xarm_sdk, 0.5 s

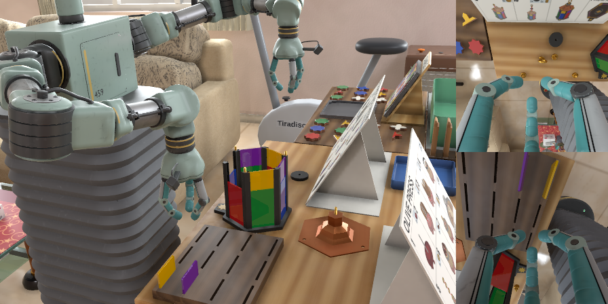R 410 -192 896, 0 1 -100, -97 25 1, 24, tips 0 -20 147, 17 10 146, -17 10 146. L 477 385 1019, 0 0 -100, 51 -86 0, 33, tips 0 25 146, 21 -12 147, -21 -12 147. Base. Camera 852 -962 1412, -37 84 -40, 92 38 -6
right.set_servo_cartesian([409.8, -191.9, 895.7, 179.6, 0.3, -104.5])
right.set_gripper_position(144)
right.move_thumb(0.0, -20.1, 146.7)
right.move_index(17.0, 10.3, 146.3)
right.move_middle(-17.5, 10.3, 146.4)
left.set_servo_cartesian([477.1, 385.3, 1018.6, 179.9, 0.1, 31.0])
left.set_gripper_position(199)
left.move_thumb(0.0, 24.5, 146.4)
left.move_index(21.4, -12.0, 146.9)
left.move_middle(-21.5, -12.4, 146.5)
base.move(0.0, 0.0, 0.0)

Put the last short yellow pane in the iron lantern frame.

right.set_servo_cartesian([396.0, -285.3, 855.5, 180.0, 0.0, -90.2])
right.set_gripper_position(145)
right.move_thumb(0.0, -20.4, 146.7)
right.move_index(17.1, 10.3, 146.3)
right.move_middle(-17.6, 10.3, 146.4)
left.set_servo_cartesian([477.0, 384.7, 1018.8, 179.9, 0.1, 31.0])
left.set_gripper_position(202)
left.move_thumb(0.0, 24.1, 146.2)
left.move_index(21.3, -11.9, 146.9)
left.move_middle(-21.7, -12.7, 146.6)
base.move(0.0, 0.1, 0.0)
